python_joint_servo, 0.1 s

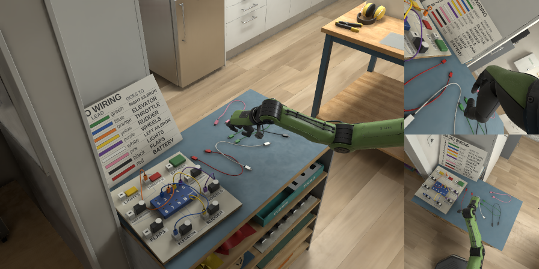R joints 37 37 80 -85 17, 591 -530 992, -8 -31 -95, 80 -59 13, 6, tips 18 31 106, 18 60 107, 6 44 73, -10 40 65. Torso joints 706. Base. Camera 829 540 1941, -7 -75 -66, -99 12 -4
arm.servo_j([0.649, 0.645, 1.404, -1.481, 0.301])
arm.gripper.move(0.006)
arm.move_thumb(0.018, 0.031, 0.106)
arm.move_index(0.018, 0.060, 0.107)
arm.move_middle(0.006, 0.044, 0.073)
arm.move_ring(-0.010, 0.040, 0.065)
torso.move(0.706)
base.move(0.000, 0.000, 0.000)

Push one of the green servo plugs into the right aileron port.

arm.servo_j([0.642, 0.665, 1.332, -1.448, 0.446])
arm.gripper.move(0.007)
arm.move_index(0.017, 0.063, 0.108)
arm.move_middle(0.006, 0.043, 0.073)
arm.move_ring(-0.009, 0.041, 0.065)
base.move(0.000, 0.000, 0.001)
